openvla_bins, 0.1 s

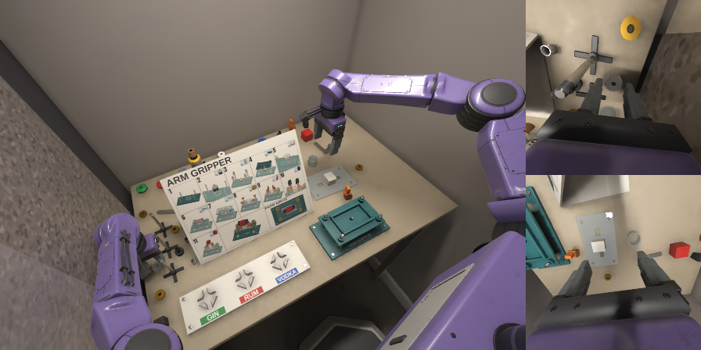R 216 -111 825, 7 64 77, -44 -67 60, 82. L -333 270 732, 7 64 77, -90 38 -23, 39. Base. Camera 747, -7 -64 -77

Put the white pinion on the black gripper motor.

128 128 128 128 128 128 223 128 131 131 128 128 128 106 128 128 128
